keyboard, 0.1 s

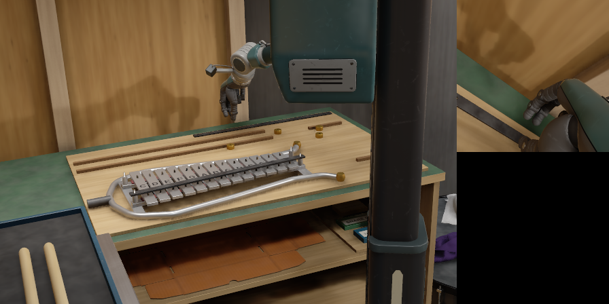R -24 631 1918, -2 100 3, -35 -3 93, 22, tips 15 28 125, 24 65 125, 6 65 126, -10 41 66, -21 39 59. Base. Camera 692, -2 37 93, 100 5 0

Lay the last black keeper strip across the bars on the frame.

> f3
